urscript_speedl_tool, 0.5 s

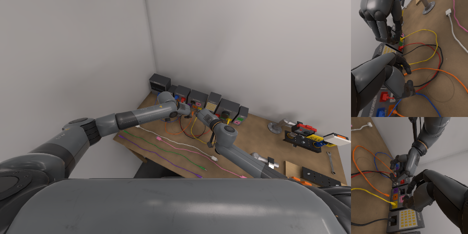R 156 584 373, 13 76 64, -74 -36 57, 0, tips 21 34 117, 24 53 111, 6 42 84, -12 33 68. L 49 648 407, -5 98 20, -100 -3 -7, 8, tips 17 -28 107, 25 -61 109, 6 -44 74, -13 -40 67. Base. Head 0 58. Camera 1548, 0 85 53, 100 0 0

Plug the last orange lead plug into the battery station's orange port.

speedl(in_tool([0.000, 0.000, 0.000, 0.00, 0.00, 0.00]), a=5) # right
rq_move(255) # right
set_thumb([0.000, 0.000, 0.002]) # right
set_index([0.000, -0.001, 0.002]) # right
set_middle([0.000, -0.001, 0.003]) # right
set_ring([0.000, 0.000, 0.000]) # right
speedl(in_tool([0.001, -0.098, 0.115, 0.11, 0.41, -0.07]), a=5) # left
rq_move(242) # left
set_thumb([0.000, -0.002, 0.001]) # left
set_index([0.000, 0.001, 0.001]) # left
set_middle([0.000, 0.000, 0.003]) # left
set_ring([0.000, -0.002, 0.000]) # left
set_base([0.000, 0.000, 0.000])
set_head([0.00, 0.00])
